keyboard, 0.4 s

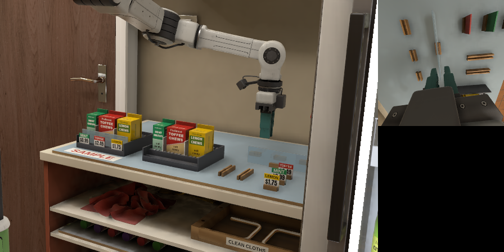R 234 329 1409, 0 100 1, -41 1 -91, 16. Base. Camera 436, 1 22 98, 100 -4 0

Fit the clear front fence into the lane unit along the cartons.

> d8 f12 e4
